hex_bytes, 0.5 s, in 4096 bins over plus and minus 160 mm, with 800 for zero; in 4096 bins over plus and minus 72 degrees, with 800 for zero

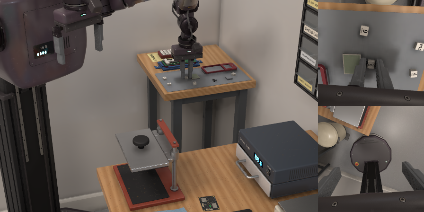R -207 523 1267, 0 100 0, -71 0 -71, 110. L 99 862 1857, 0 100 0, -97 0 -25, 17. Base. Camera 880, 0 47 88, 100 1 0

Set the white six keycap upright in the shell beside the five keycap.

8008008008008008000008057FF80E80C7FE7FFED4800800800
